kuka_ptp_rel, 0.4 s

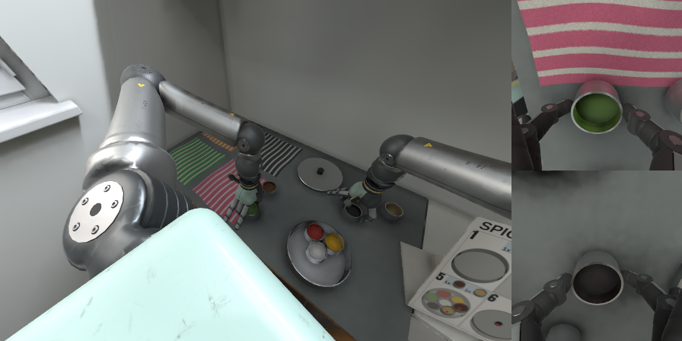R joints 100 -3 -119 69 -66 19 88, 585 25 817, 1 -1 -100, 26 97 0, 53, tips 0 -36 145, 23 98 133, 0 35 146, -23 92 138. L joints 110 68 -126 141 -74 -8 -19, 325 304 819, -1 0 -100, 100 3 -1, 53, tips 0 37 145, 23 -100 132, 0 -34 146, -23 -86 142. Torso joints 664. Base. Head 45 48. Camera 111 58 1388, 47 47 -74, 71 -71 0

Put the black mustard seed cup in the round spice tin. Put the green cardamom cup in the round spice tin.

R: GRIP(38.9)
L: PTP_REL {A1 2.89, A2 0.47, A3 2.13, A4 1.56, A5 -2.68, A6 3.86, A7 1.61}
L: GRIP(38.1)
